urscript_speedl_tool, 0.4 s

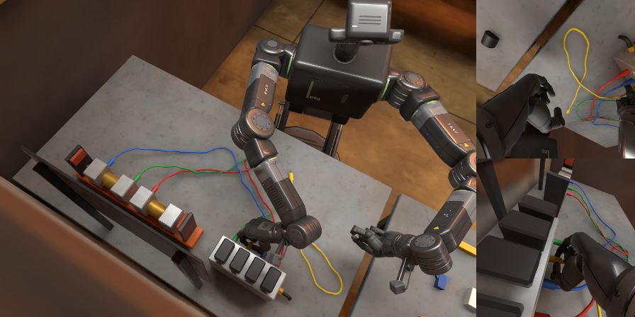R 57 1043 212, -19 94 -29, -79 2 61, 1, tips 14 36 105, 18 58 108, 7 45 62, -10 43 56, -22 42 51. L 333 941 235, -72 35 59, -34 -93 14, 14, tips 17 -26 107, 18 -68 108, 6 -43 74, -10 -41 66, -21 -39 60. Base. Camera 1943, 2 90 44, 100 -2 0

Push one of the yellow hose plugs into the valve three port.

speedl(in_tool([0.007, -0.004, 0.001, -0.02, 0.00, 0.09]), a=5) # right
rq_move(255) # right
set_thumb([0.000, 0.000, 0.000]) # right
set_index([0.000, 0.000, 0.000]) # right
set_middle([0.000, 0.000, 0.000]) # right
set_ring([0.000, 0.000, 0.000]) # right
set_little([0.000, 0.000, 0.000]) # right
speedl(in_tool([0.000, 0.000, 0.000, 0.00, 0.00, 0.00]), a=5) # left
rq_move(217) # left
set_thumb([0.000, 0.000, 0.000]) # left
set_index([0.000, 0.000, 0.000]) # left
set_middle([0.000, 0.000, 0.000]) # left
set_ring([0.000, 0.000, 0.000]) # left
set_little([0.000, 0.000, 0.000]) # left
set_base([-0.001, 0.000, -0.001])
